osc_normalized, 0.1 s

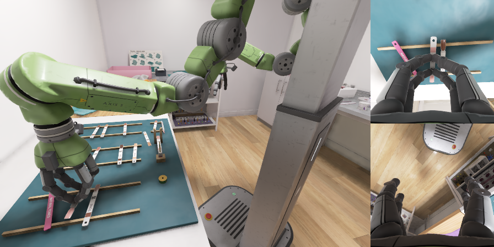R 332 -70 136, 0 0 -100, -28 96 0, 126, tips 18 -74 147, 18 74 147, -18 74 147, -18 -74 147. L 129 665 53, 0 1 -100, -55 -84 0, 0, tips 19 6 146, 18 -7 146, -18 -7 146, -18 8 146. Base. Camera -243 660 370, 68 -59 -44, -65 -76 2

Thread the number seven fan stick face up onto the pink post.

[0.000, 0.000, 0.000, 0.000, 0.000, 0.000, -1.00, 0.000, 0.000, 0.000, 0.000, 0.000, 0.000, 0.000, 0.000, 0.000, 0.000, 0.000, 0.000, 0.026, -0.091, 0.023, 0.000, -0.006, -0.226, 1.00, 0.000, 0.000, 0.000, 0.000, 0.000, 0.000, 0.000, 0.000, 0.000, 0.000, 0.000, 0.000, 0.000, 0.000, 0.000]
